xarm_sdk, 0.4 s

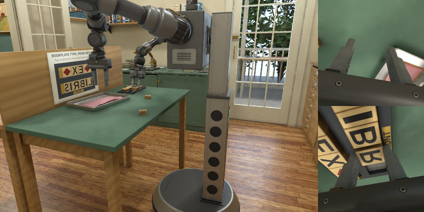R 540 -297 37, 2 37 -93, -100 3 0, 39. L 431 320 182, 0 0 -100, 100 1 0, 51. Base. Camera -217 1265 384, 33 -90 -28, -94 -34 -1
right.set_servo_cartesian([539.9, -296.7, 36.7, -179.7, 22.0, -91.9])
right.set_gripper_position(304)
left.set_servo_cartesian([430.6, 319.5, 182.2, 179.8, -0.1, 90.4])
left.set_gripper_position(392)
base.move(0.0, 0.0, 0.0)

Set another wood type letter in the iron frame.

right.set_servo_cartesian([539.3, -299.0, 34.5, -179.6, 22.0, -91.9])
right.set_gripper_position(282)
left.set_servo_cartesian([430.5, 319.5, 182.2, 179.8, -0.1, 90.4])
base.move(-0.1, 0.0, 0.0)
